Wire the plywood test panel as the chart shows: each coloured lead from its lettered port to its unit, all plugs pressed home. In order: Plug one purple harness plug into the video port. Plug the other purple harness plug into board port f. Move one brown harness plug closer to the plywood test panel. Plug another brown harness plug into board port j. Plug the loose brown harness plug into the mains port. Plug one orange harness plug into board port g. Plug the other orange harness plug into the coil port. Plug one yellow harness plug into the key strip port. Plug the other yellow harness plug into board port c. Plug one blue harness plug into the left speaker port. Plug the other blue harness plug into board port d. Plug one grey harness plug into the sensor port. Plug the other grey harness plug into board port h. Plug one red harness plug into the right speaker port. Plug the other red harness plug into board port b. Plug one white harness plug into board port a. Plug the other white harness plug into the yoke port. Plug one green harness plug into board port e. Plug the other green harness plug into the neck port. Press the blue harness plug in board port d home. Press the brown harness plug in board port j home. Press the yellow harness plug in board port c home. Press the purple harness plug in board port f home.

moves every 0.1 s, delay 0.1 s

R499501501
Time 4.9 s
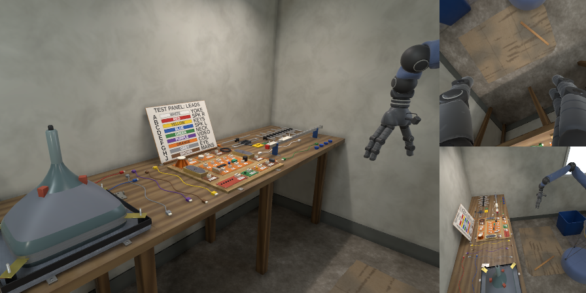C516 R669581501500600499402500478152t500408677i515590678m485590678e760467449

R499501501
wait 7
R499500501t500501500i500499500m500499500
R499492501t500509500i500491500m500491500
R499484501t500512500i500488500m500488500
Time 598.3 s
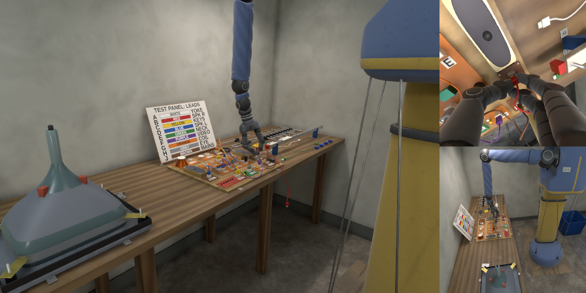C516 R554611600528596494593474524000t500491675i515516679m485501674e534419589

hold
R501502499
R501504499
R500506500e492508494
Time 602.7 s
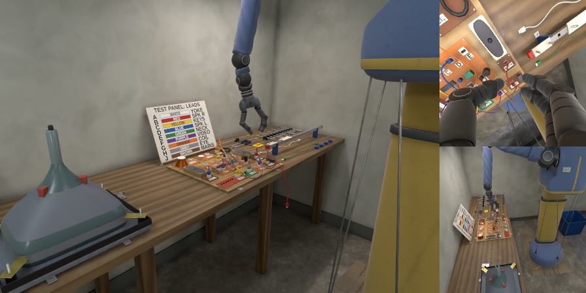C516 R553579598526597496596475510034t500471676i515528678m485527678e551387593

R519496485510527503500e516494506
R521502483511530504500
R522502483511532505500
R522503482510532506500
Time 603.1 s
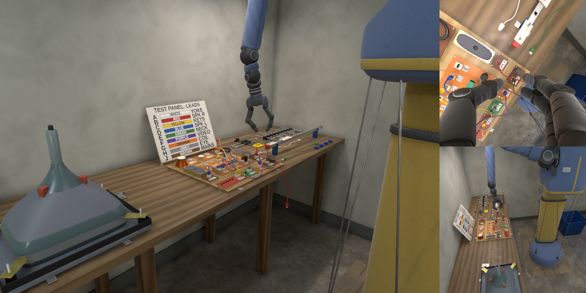C516 R561578592520598502592482466034t500471676i515528678m485528678e557385595

R522503481510532506500e511504506
R521503481509531506500e510505506
R521503482509531507500e510506506
R521503483508532507500e510506506
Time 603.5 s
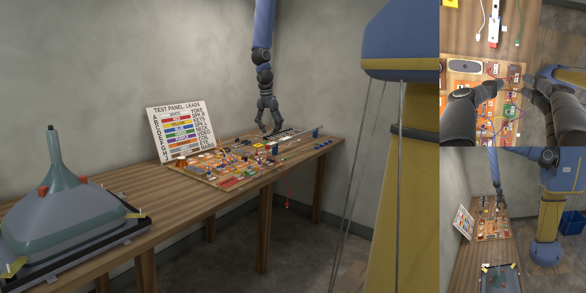C516 R570579585513599508568497427034t500471676i515528678m485528678e562386598

R522503483507532508500e510508506
R521504483507532508500e507510506
R520505482507531509500e500513504
R518509483506531509500e478518496
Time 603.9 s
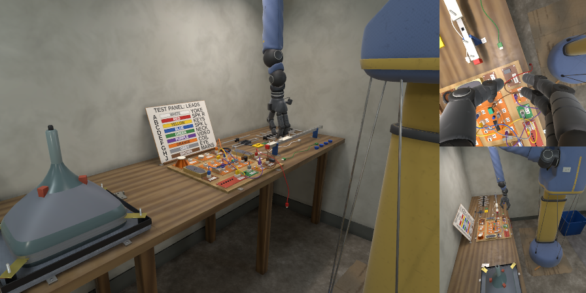C516 R578581578506599514528512405034t500471676i515528678m485528678e564391600

R518512485505531510500e457523488
R516515485504531510500e448532483
R515517486504531511500e449540482
R515518486504531511500e459547484
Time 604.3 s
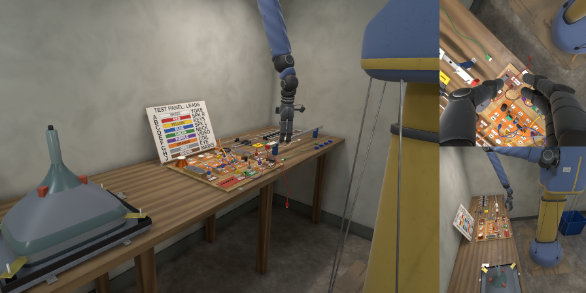C516 R584586573500598520481519404034t500471676i515528678m485528678e545404594

R517519486503531512500
R517519486503530513500
R517519487502530513500
R516519486502531513500
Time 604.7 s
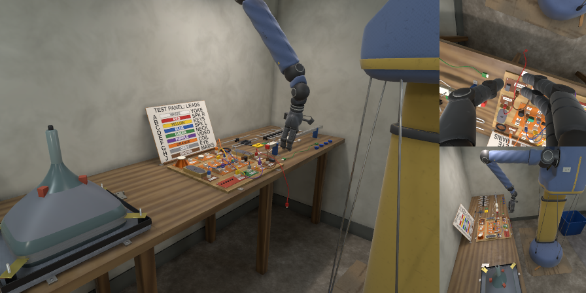C516 R591594568493596525438516423034t500471676i515528678m485528678e531427587

R515519486501531514500
R515521486501529514500
R515523488501527514500
R512528490501522512500e498559481
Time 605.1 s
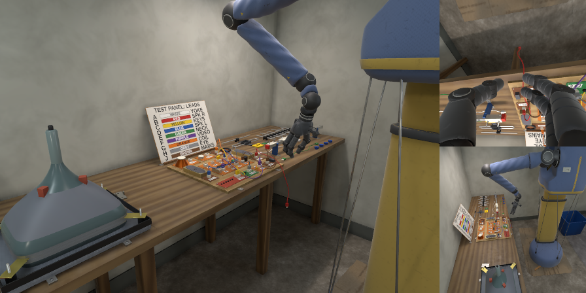C516 R596602563487594531410502456034t500471676i515528678m485528678e522456577

R509534493500516509500e507544490
R505541496500509506500e512529500
R502546498500504503500e515520504
R499549500e513517503
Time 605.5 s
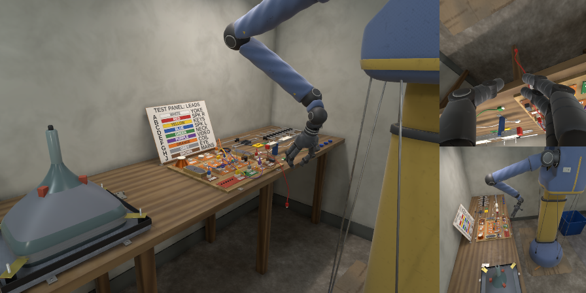C516 R599618561483593533404493472034t500471676i515528678m485528678e527472574

R499549500
R499544500
R499538500
R499528500
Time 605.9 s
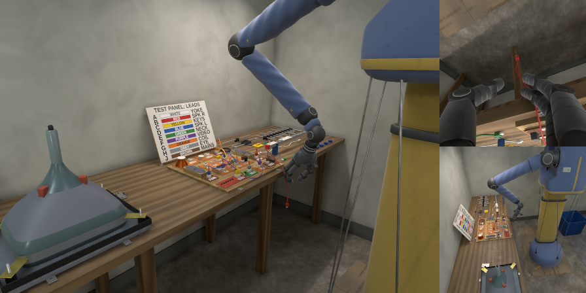C516 R598637561483593533404492471034t500471676i515528678m485528678e530483571

R500518500
R500509499
hold
hold
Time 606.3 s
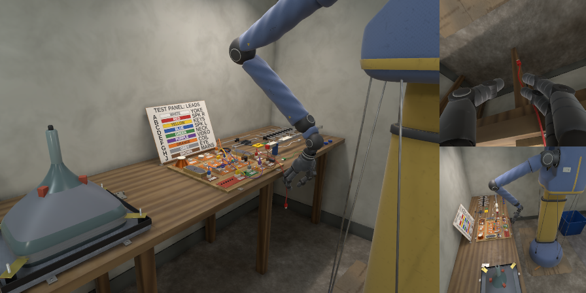C516 R598642561483593533404493471034t500471676i515528678m485528678e531485571

R501500500
hold
hold
hold
